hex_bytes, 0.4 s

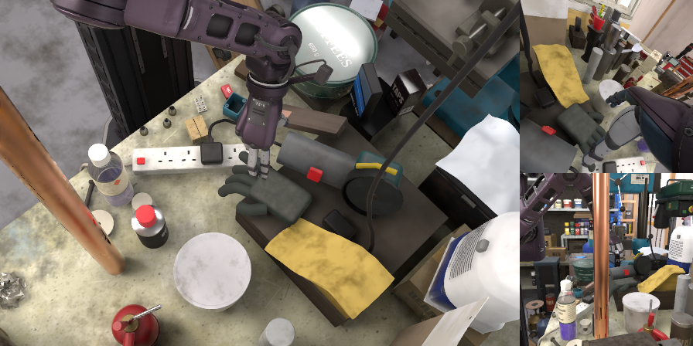R 75 836 382, 24 97 2, -40 12 -91, 81, tips 13 -11 103, 20 89 104, 5 90 105, -9 34 56, -18 32 50. Camera 1083, 6 93 37, 100 -6 0

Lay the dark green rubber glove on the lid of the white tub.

8E8960B0179B8C49AF000800800800800800800800800800800800800800800800
